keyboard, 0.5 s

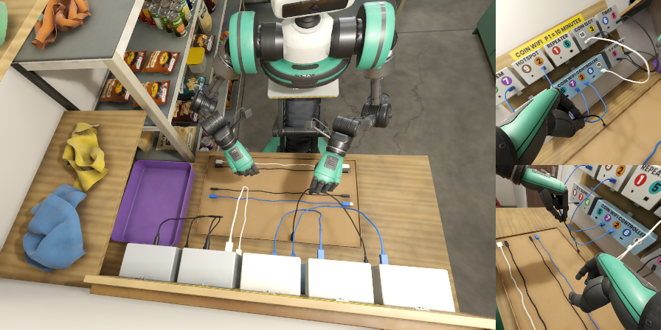R -95 831 376, 23 97 12, 42 1 -91, 15, tips 15 26 124, 15 68 126, 7 44 74, -10 40 67, -22 39 60. L 93 809 269, -29 89 -36, 32 45 84, 0, tips 14 -42 124, 17 -52 125, 6 -44 64, -10 -41 57, -21 -41 52. Base. Camera 1034, -13 90 41, 99 14 0

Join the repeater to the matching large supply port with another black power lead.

R> x1 L> a9 r55 w15 i4 e9 j3 ring 0 -1 -1 little 0 -1 -1
